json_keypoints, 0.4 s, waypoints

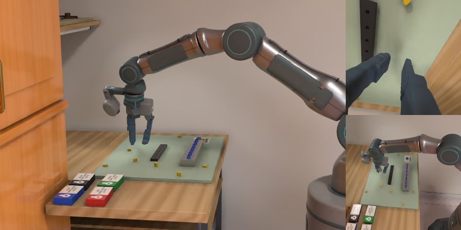R 765 -23 59, 13 -19 -97, 95 30 7, 27. Base. Camera -192 1583 536, 44 -87 -21, -89 -45 -1
{"arm": {"points": [749.5, -0.5, 175.9, 742.6, -30.2, 57.5, 786.9, -16.4, 60.6]}, "base": [0.0, 0.0, 0.000]}

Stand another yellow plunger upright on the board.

{"arm": {"points": [767.9, -14.1, 166.4, 765.9, -30.4, 45.2, 808.1, -47.0, 55.7]}, "base": [0.0, 0.1, 0.000]}
